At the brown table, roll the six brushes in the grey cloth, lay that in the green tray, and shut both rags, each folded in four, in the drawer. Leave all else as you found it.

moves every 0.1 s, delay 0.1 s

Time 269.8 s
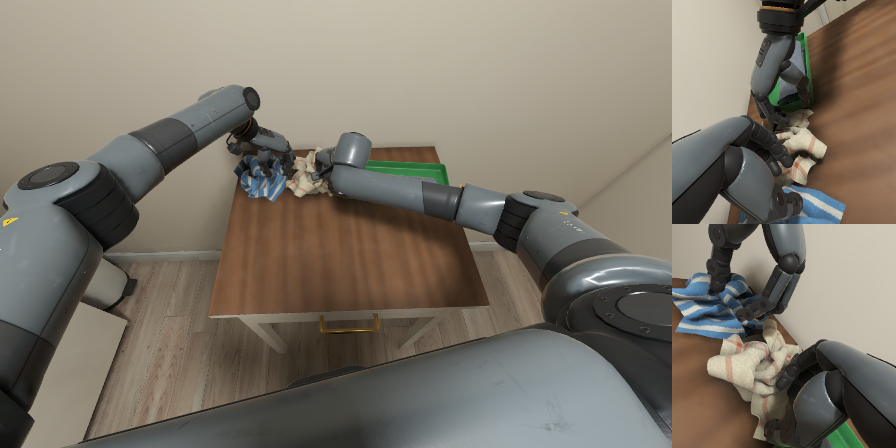C556 R493647388498600504458496591036t517520624i526573624m506573625r485573621e576588311 L459637388490599496409489460030t517477624i526430625m506430625r485430621e425563299 E487556

R500498502
R500500501
R500503501
R500506500
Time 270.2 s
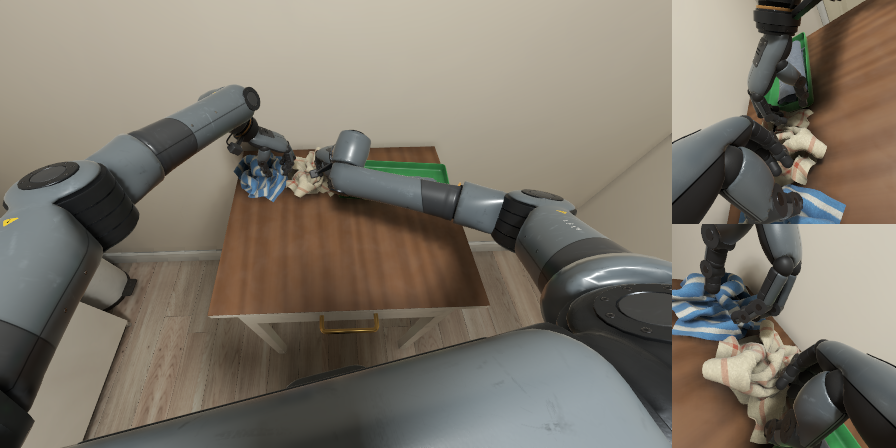C556 R493647389498600504460496591036t517520624i526573624m506573625r485573621e576588311 L459637388490599496409489460030t517477624i526430625m506430625r485430621e425563299 E487556

R500508500
R500509500
R500510501
R500509501
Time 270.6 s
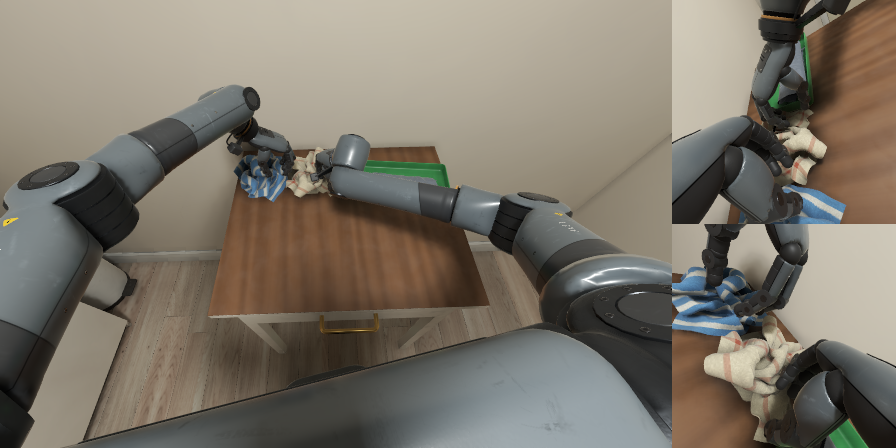C556 R493650389498600504460496591036t517520624i526573624m506573625r485573621e575589310 L459637388490599496409489460030t517477624i526430625m506430625r485430621e425563299 E487556

R500507500
R500505500
R500504500
hold
